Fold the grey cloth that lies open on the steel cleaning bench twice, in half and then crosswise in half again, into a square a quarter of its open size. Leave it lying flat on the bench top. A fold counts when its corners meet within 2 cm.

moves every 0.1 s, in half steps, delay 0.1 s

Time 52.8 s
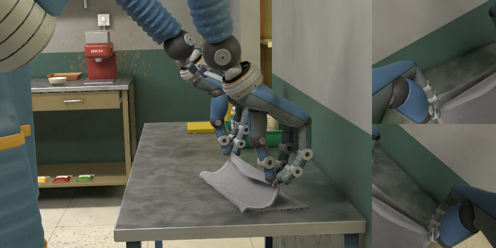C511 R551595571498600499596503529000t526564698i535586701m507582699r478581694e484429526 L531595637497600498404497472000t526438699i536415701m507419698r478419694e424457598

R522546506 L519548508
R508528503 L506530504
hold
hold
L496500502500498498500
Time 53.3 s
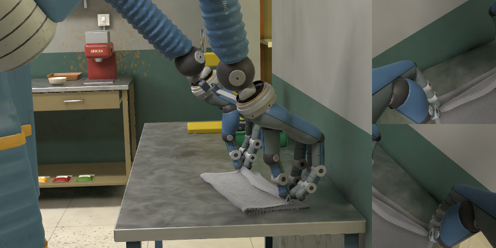C511 R557604572499600500596501530000t526564698i535586701m507582699r478581694e494438526 L538604638498600500404498471000t526438699i536415701m507419698r478419694e427467599

hold
hold
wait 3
R496496500 L494496502
hold
L494496502
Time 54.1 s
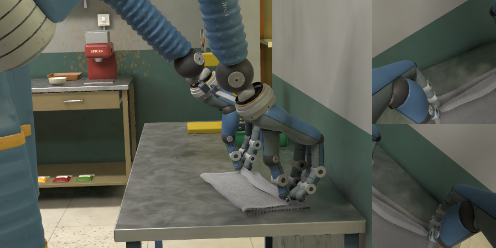C511 R557605573500600500596500530000t526564698i535586701m507582699r478581694e495438526 L537605639499600500405499470000t526438699i536415701m507419698r478419694e427468600

L494496502
hold
R496496498500498500500
hold
Rt504532487i501480492m501494497r500502500 Lt504467487i500521492m501504498r500498500
R496498498t502512494i501497497m500506499r499512500 L494496500t503486494i501502498m500492500r499489501
R494498498500500498500t501489499i501515501m500515500r500519500 L492496499500500496500t501509498i501492497m500480501r500480501
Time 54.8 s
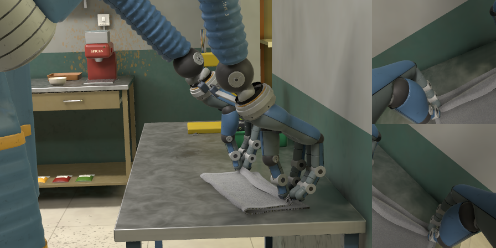C511 R557605573500600500595500530000t526564698i536586701m507582699r478581694e495438526 L537605639499600500405499470000t526438699i536415701m507419698r478419694e427467600

R492496497501500492500t500480500i499518499m500515500r500523501 L490496499503500492500t500518500i500482500m500479502r501485499
R490496497503500488500t500476501i500518499m500518501r501512500 L488496501503500488500t500522502i500479500m500484502r501489499
R488494497503500486500t499487501i500508499m500511501r500506499 L488494499503500484500t500513501i500487500r500492499
R488496497505500484500t500497500i500502500m500506501r500502499 L488494499503500484500t500503500i500497499m500498500
R490496497505502484500 L488496497503500484500
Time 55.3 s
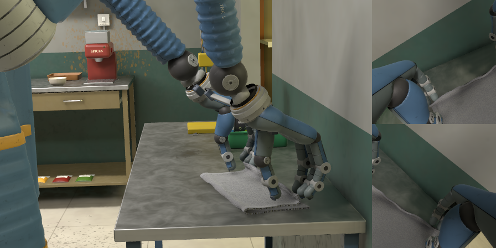C511 R556604572506600501595494530038t526543698i537607699m507606699r478605693e496439525 L536604639506600502405507470038t526457698i537393700m507394700r478396693e422464608

R490498497505500484500i500499500 L488496497503500484500
R490498497503500484500 L488498497503500486500i500501500
R496496500503500486500m500499500 L494496500501500484500
R504496502503500486500 L506494502501502484500
R520496506505500486500 L519494508501502484500
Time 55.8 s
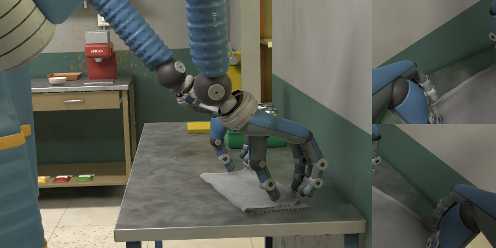C511 R556604572518598505594482530036t527544698i537606700m507606699r478606693e497441527 L536604638517598506406518470036t526456698i537395699m507395700r478394693e416466621

R535494511505500484500 L535494511501500484500
R549494514505500486500 L547494514501500488500
R555492514 L555492516501500492500
R547486512 L535472513
R531472509 L498440504
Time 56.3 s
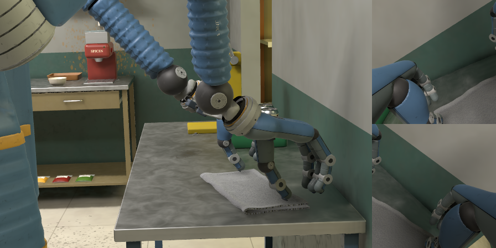C511 R565604575526596507592473529036t527544698i537606700m507605699r478606693e500445528 L545604641525597507408526471036t526456698i537395699m507395700r478394693e417473623

R512462505500496500500 L452416494
R496456500498488500500 L413414489500500500500
R486458497496476502500 L387430487498500506500e442412519
R484462495494466502500 L377446484495500512500e443416511
R484466495492458503500 L375458482495500516500
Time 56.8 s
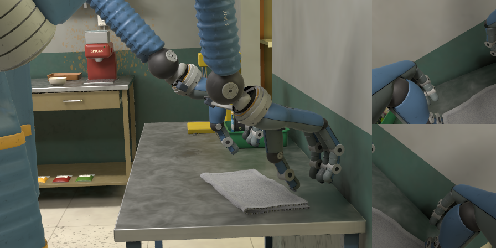C511 R567597576525597508589474537036t527544698i537606700m507605699r478606693e500439521 L533589640526596508408527471036t526456698i537395699m507395700r478394693e405454627

R481470492492454505500 L371464484495500518500
R477470490494452506500 L367468483495500518500
R471472490494452506500 L363472483495500518500
R467476489494452506500 L363476483493502517500
R465482491494452506500 L363482483492502519500
